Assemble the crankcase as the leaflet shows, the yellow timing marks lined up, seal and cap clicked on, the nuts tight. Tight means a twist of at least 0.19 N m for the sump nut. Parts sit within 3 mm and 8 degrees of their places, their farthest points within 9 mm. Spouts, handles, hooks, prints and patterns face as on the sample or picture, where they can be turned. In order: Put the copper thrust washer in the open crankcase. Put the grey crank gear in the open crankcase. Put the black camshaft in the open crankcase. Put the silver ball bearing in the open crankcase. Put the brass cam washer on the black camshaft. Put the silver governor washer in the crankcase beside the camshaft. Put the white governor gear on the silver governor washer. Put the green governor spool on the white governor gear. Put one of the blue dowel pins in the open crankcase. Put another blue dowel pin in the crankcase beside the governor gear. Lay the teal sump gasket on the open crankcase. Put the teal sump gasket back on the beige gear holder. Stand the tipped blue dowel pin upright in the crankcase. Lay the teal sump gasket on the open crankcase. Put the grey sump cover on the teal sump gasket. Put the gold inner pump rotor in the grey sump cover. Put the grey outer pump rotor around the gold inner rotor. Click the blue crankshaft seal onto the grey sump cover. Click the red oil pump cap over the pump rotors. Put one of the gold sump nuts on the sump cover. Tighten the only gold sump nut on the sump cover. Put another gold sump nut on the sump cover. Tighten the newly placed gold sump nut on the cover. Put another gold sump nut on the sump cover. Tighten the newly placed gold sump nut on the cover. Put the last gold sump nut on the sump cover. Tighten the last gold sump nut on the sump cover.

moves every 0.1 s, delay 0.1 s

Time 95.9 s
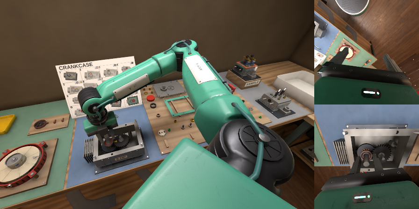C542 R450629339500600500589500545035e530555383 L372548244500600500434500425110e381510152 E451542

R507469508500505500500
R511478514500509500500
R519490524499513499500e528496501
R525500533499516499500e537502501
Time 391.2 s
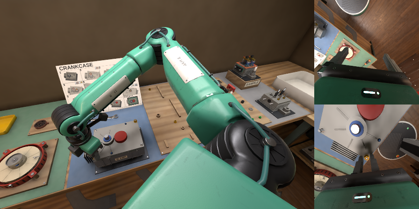C542 R441631320501600501588499452022e507546377 L372548244500600500434500425110e381510152 E451542

R502499499500488500500
R502499499500466500500
R501499500500450500500e501501501
R501499500499446500500
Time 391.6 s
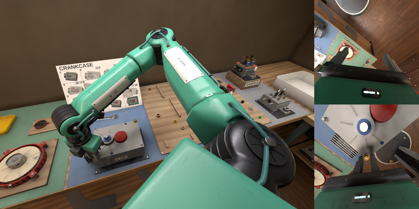C542 R442631320501600501600499491022e507546377 L372548243500600500434500425110e381510152 E451542

R501499500499445500500
R501499500499444500500e500500500
R501499500500444500500
R501499500500445500500
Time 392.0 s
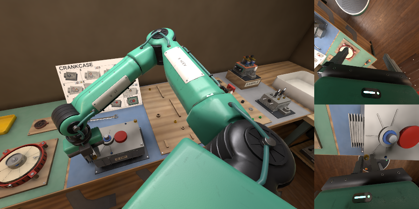C542 R441631320501600501582499557022e508547377 L372548243500600500434500425110e381510152 E451542

R501500499500444500500e499502500
R501500500499444500500
R501499500499444500500
R501499500499445500500e500500500
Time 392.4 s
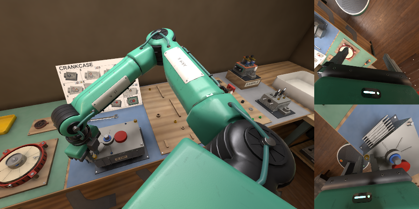C542 R442631320501600501505499600022e508547377 L372548244500600500434500425110e381510152 E451542

R502499500500445500500
R501499500500444500500
R501500500500444500500
R501500500499444500500e500501500
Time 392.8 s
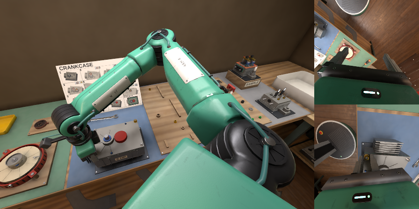C542 R441631320501600501432500573022e508548377 L372548244500600500434500425110e381510152 E451542

R502499500499444499500
R501499500500445500500
R501499499500444500500e499501500
R501500500500444500500
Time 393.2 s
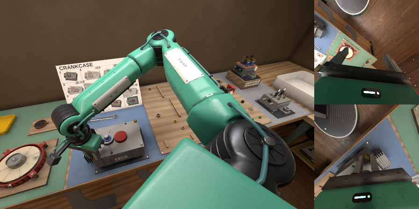C542 R441631320501600501401501512022e508548377 L372548243500600500434500425110e381510152 E451542

R501499500499444499500
R502500500499445499500e500500500
R502499500500445500500
R501499500500444500500
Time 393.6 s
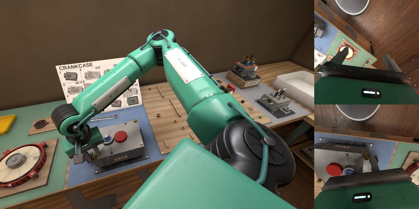C542 R442631320501600501430502429022e508547377 L372548243500600500434500425110e381510152 E451542

R501499499499444500500e498501499
R501500500499444500500
R501499500500456500500
R501499500500478500500
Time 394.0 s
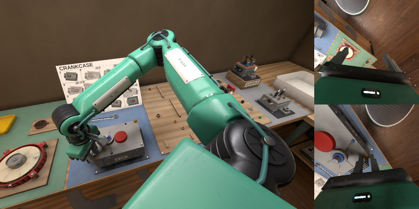C542 R442631320501600501492501400022e508548377 L372548244500600500434500425110e381510152 E451542

hold
hold
hold
R502500500500500500478
hold
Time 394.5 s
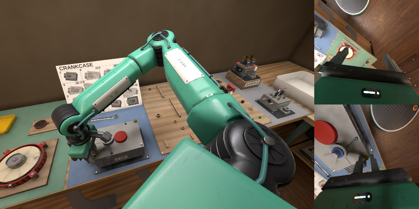C542 R441631320501600501502501400020e508548378 L372548244500600500434500425110e381510152 E451542

hold
hold
R501500500500513500500
R501500500501534500500
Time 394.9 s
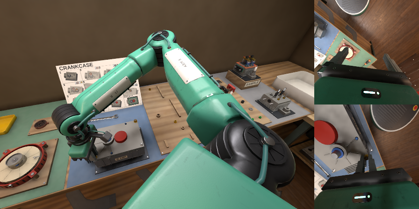C542 R442631320501600501496501400012e508548378 L372548244500600500434500425110e381510152 E451542

R501500500501550500500e498498499
R501500500501555500500
R501500500501556500500
R501500500501556501500e498500499
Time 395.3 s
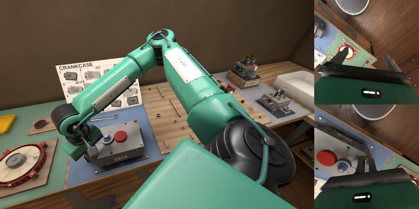C542 R442631320502600501429502430012e508548377 L372548244500600500434500425110e381510152 E451542

R501500500501556501500
R501500500500557501500
R501500500500556501500e500500500
R501500500501556501500
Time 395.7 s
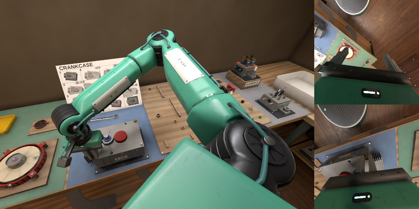C542 R441631320501600501400501503012e508548377 L372548244500600500434500425110e381510152 E451542

R501500500501557500500
R501500500500556500500e500500500
R501500500500556501500
R501500500501556501500
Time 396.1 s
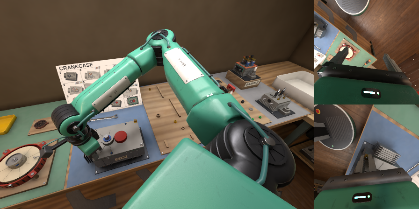C542 R441631320501600501427501568012e507547377 L372548244500600500434500425110e381510152 E451542

R501500500501556500500
R501500500501557500500e499499500
R501500500501557501500
R501500500501557501500
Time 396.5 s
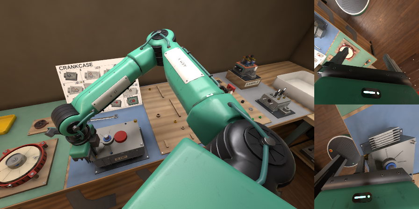C542 R441631320501600501510499600012e508547377 L372548244500600500434500425110e381510152 E451542

R501500500501556500500e499498500
R502500500501556500500
R501500500501556500500
R501500500501557500500e499499500
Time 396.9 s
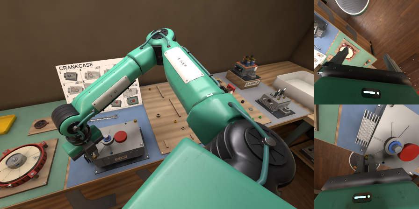C542 R442631320501600501579499562012e508547377 L372548244500600500434500425110e381510152 E451542

R501500500501557500500
R501500500501556501500
R501500500501544501500
R501500500500523500500
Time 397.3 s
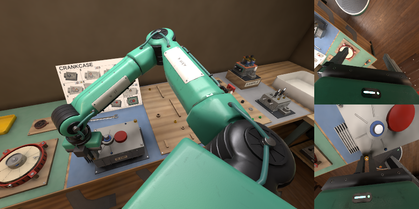C542 R441631320501600501600499497012e507547377 L372548244500600500434500425110e381510152 E451542

hold
R501500499500502500500
hold
hold
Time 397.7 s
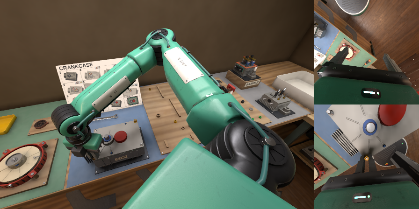C542 R441631320501600501599499486013e507547377 L372548244500600500434500425110e381510152 E451542

R501500499500501500515
hold
hold
R501499500
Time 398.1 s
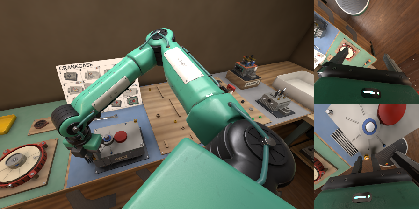C542 R441631320501600501599499485028e507547377 L372548244500600500434500425110e381510152 E451542

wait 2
R502491501e504493501
R503481503500502500500e508487501
R505470506500505500500e514483502
R508466511500507500500
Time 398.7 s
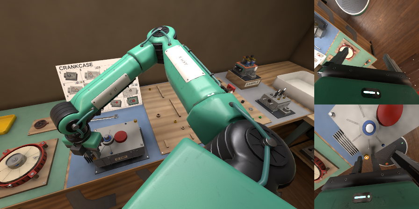C542 R442626321501600501599499483028e510542377 L372548243500600500434500425110e381510152 E451542

R515471523500509500500
R522483534500510500500
R527496543500511500500
R528504548500512500500e551507509
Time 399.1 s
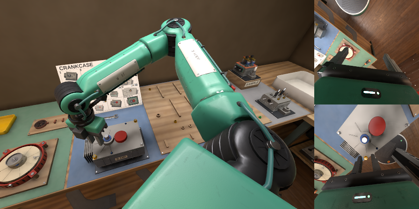C542 R447617329501600501596499472028e521540380 L372548244500600501434500425110e381510152 E451542

R529510549500512500500e549510506
R528511548500511500500e547512504
R529512548500511500500e544513501
R529512548501512500500
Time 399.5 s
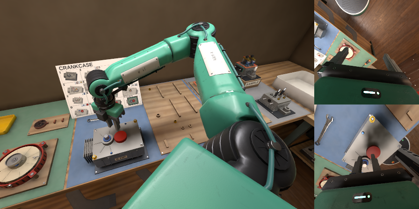C542 R460621352501600500589499455028e547545382 L372548244500600500434500425110e381510152 E451542

R529512548501512500500
R528511548501512500500
R528511548500512500500
R528512548500512500500e529507494
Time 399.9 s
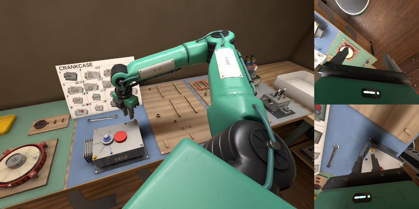C542 R471625369501600500581499442028e560549381 L372548244500600500434500425110e380510152 E451542

R528512547501512500500
R527511547501512500500
R527511548501511500500
R525511549501511500500
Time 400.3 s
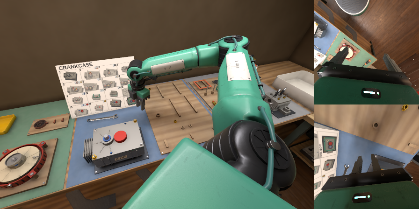C542 R484631392501600500568499427028e573554378 L372548244500600500434500425110e380510152 E451542

R521511551500512500500
R515511552500512500500e495502502
R510512553501512500500e486501505
R504512554501512500500e475499508
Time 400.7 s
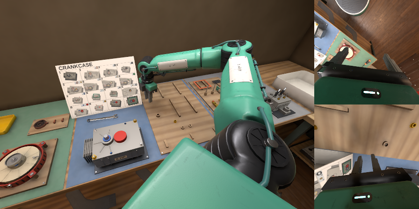C542 R492637414501600499555499416028e573556378 L372548244500600500434500425110e380510152 E451542

R498512554501512500500e467503510
R494511555501512500500e459505511
R491511554501512500500
R490510553501511500500
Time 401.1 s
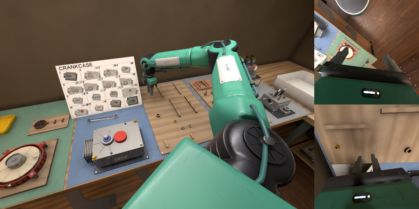C542 R492642437501600500539499408028e558558382 L372548244500600500434500425110e380510152 E451542

R491509547501510500500
R493508539501508501500
R495505526501506501500
R496502514501504500500
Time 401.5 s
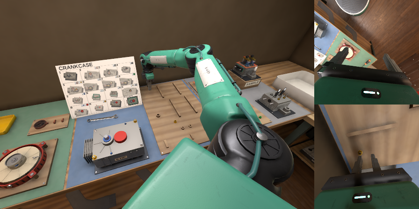C542 R490646456500600500527500404028e541564383 L372548243500600500434500425110e381510152 E451542

R497500505
hold
hold
hold
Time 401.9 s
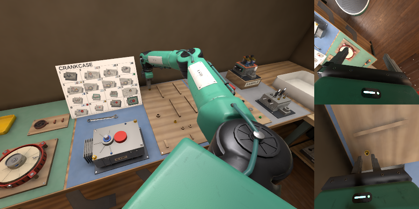C542 R488647459501600500524500403028e538566384 L372548243500600500434500425110e381510152 E451542

hold
hold
R500498497
hold
hold
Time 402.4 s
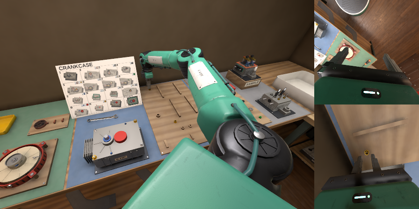C542 R488647458501600500524500403028e538565383 L372548243500600500434500425110e381510152 E451542

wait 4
R504505499
R507511499
R506513499
R503510499500500501500
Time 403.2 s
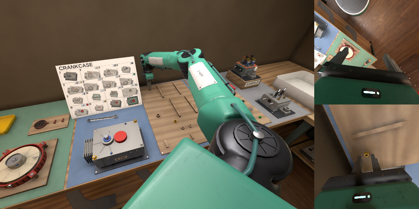C542 R490650459501600500524500403028e539567383 L372548243500600500434500425110e381510152 E451542

R501505499
hold
hold
R500499498500500500472
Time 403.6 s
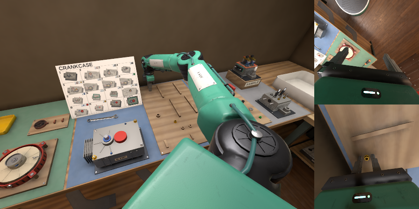C542 R490652459500600500524500403028e538568383 L372548243500600500434500425110e381510152 E451542

hold
hold
R501498499
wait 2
R501491498500499500500
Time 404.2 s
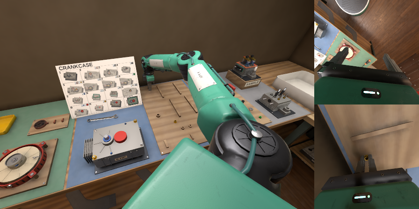C542 R490652459500600500524500403012e538568383 L372548243500600500434500425110e381510152 E451542

R501482497500497500500
R501471494500493500500
R502466488500489500500
R504467474500486500500
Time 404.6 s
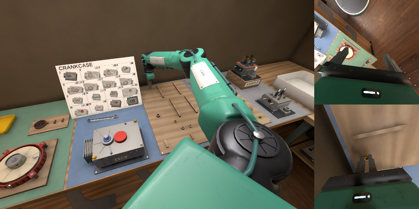C542 R490646458500600500529500404012e541565383 L372548243500600500434500425110e381510152 E451542

R506473460500483500500
R508480450500482500500
R509487446500481500500
R508491444499481500500e539494490
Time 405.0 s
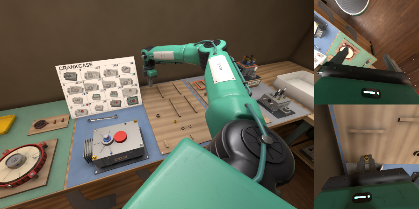C542 R493634441500600501553501415012e564556381 L372548243500600500434500425110e380510152 E451542

R508493443499481499500e533495490
R506494443499481499500
R504494442499481500500
R502493443499481500500
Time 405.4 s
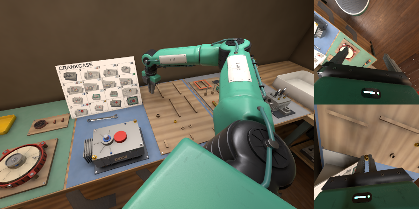C542 R495632418500600501574500433012e577555376 L372548244500600500434500425110e380510152 E451542

R500494443500480500500
R497494444500480499500
R495494443499481499500
R494494443499481499500e499496500
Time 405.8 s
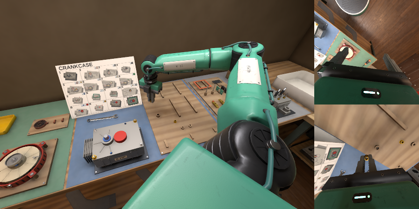C542 R494629394501600501590500456012e583556374 L372548244500600500434500425110e380510152 E451542

R494494444499481500500
R493494444499481500500
R493494444500481500500
R493494444500481500500
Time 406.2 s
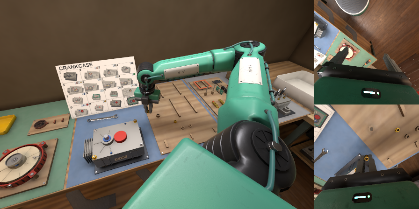C542 R491627371501600501598499482012e581555374 L372548244500600500434500425110e380510152 E451542

R493494443499481500500e481491508
R494494443499481500500e473489508
R494494445500481500500
R494495452500483500500
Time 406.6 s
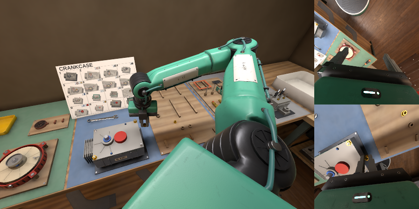C542 R488625348501600501599499510012e572551378 L372548244500600500434500425110e380510152 E451542

R495495460499487499500
R497497472499491499500
R499498484499495500500
R500499493
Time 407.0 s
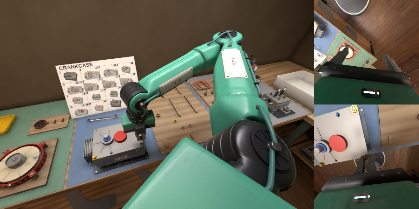C542 R486623334501600501596498528012e563549380 L372548244500600500434500425110e381510152 E451542

R501499498500499500500
hold
hold
hold
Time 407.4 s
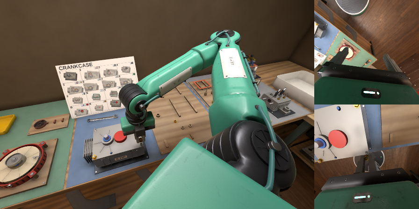C542 R486623333501600501596499529012e562549380 L372548244500600500434500425110e381510152 E451542

hold
hold
R501500500
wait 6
R501504500500500501500
R500509500
R501512500
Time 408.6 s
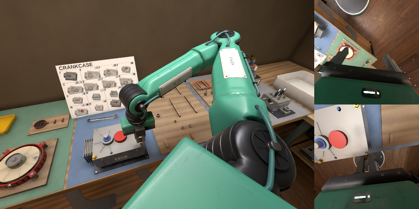C542 R486624333501600501596499529012e562550381 L372548244500600500434500425110e381510152 E451542

R500512499
R500510499
R501507499e497500501
R501505500
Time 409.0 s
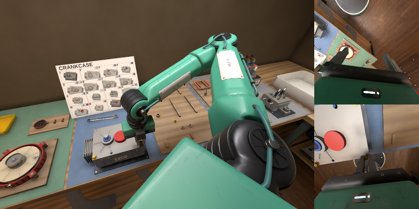C542 R486629333501600501596499529012e561551381 L372548244500600500434500425110e381510152 E451542

R501504500
R501503499
hold
hold
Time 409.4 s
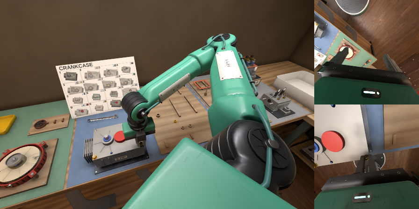C542 R486631333500600501596499529012e561552381 L372548244500600500434500425110e380510152 E451542

R501501500500518500500
R501501500500535500500
R501500500500543500500e498500500
R501500500500544500500
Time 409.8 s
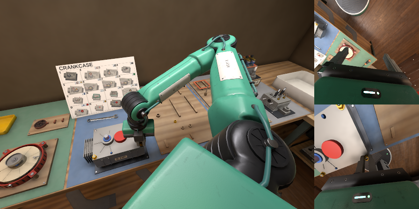C542 R486631333501600500599500490012e561552381 L372548244500600500434500425110e380510152 E451542

R501500500500544500500
R501500500500541500500
R501500500500526500500
R501500500500510500500
